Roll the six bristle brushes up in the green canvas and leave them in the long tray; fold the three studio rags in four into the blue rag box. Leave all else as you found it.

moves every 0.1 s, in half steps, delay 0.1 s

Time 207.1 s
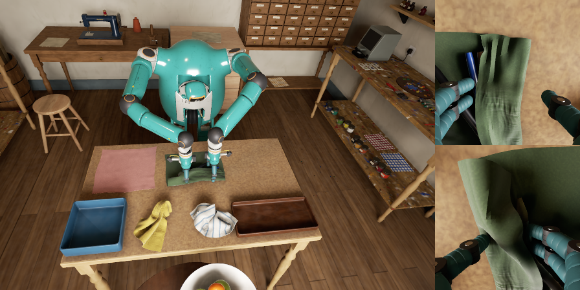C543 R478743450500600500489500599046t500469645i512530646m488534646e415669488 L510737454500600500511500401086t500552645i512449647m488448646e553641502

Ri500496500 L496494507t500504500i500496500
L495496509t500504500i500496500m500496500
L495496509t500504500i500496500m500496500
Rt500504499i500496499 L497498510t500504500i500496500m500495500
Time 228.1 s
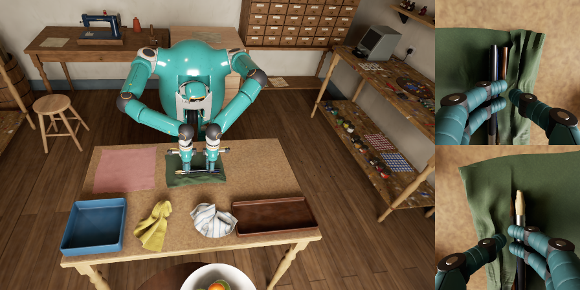C543 R478734453500600500489500599003t500489645i512509646m488510647e412666488 L508734456500600500512500401003t500511645i512491646m488491646e553637502

R501504488t500493500i500507500m500507500 L505502489t500507500i500493500m500493500
R501504488t500498500i500502500m500502500 L505504489t500502500i500498500m500498500
R503506488t500494500i500506500m500506500 L503506488t500506500i500494500m500493500
R503510488t500499500i500501500m500501500 L503510488t500501500i500499500m500498500
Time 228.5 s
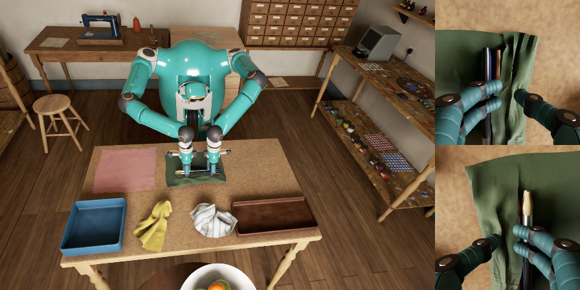C543 R479735450500600500489500599015t500483646i512515647m488515647e414666487 L509735453500600500511500401015t500517645i512485646m488485646e553639502

R501512490t500495500i500506500m500506500 L501514490t500505500i500494500m500494500
R500514492m500504500 L502516492
R500516494 L502514494
R501516498 L501514498
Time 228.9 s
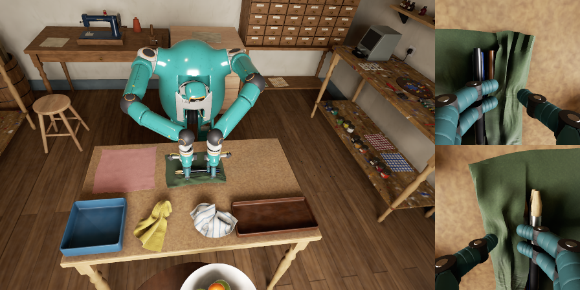C543 R479738448500600500489500599024t500479646i512520647m488520647e416667488 L510737451500600500511500401024t500521645i512480646m488480647e551642501

R500516500 L500516500
R499516502 L499516502
R499514502 L500514500
R500510500 L500510500
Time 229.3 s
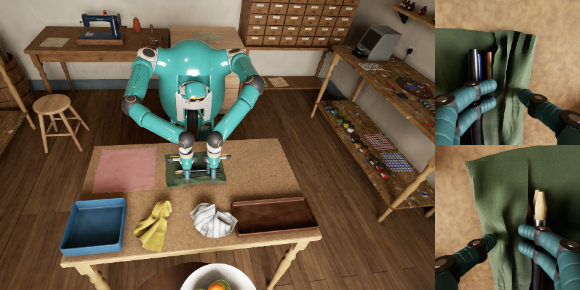C543 R479742448500600500489500599026t500478646i512521647m488521647e417670488 L509741451500600500511500401026t500522645i512479646m488479647e551645501

R500506500 L500506500
hold
hold
Rt500501500m500499500 Lt500499500
Rt500503499i500499500m500498500 Lt500498500i500501500m500501500
